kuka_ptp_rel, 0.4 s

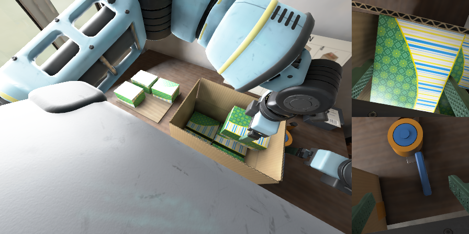R joints 50 49 -26 141 45 -107 53, 423 -270 201, 50 -1 -87, -1 -100 0, 110. L joints 132 -2 -108 94 98 -72 4, 437 -80 224, 21 1 -98, -98 0 -21, 100. Torso joints 451. Base. Head 31 57. Camera 147 36 572, 46 28 -84, 51 -86 0

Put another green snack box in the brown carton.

R: PTP_REL {A1 -0.67, A2 0.09, A3 -0.22, A4 -0.20, A5 -0.40, A6 0.52, A7 -0.10}
L: PTP_REL {A1 -5.49, A2 -1.48, A3 -4.48, A4 -0.39, A5 -5.53, A6 4.11, A7 2.65}
L: GRIP(94.6)
SET_torso({t1 2.3})
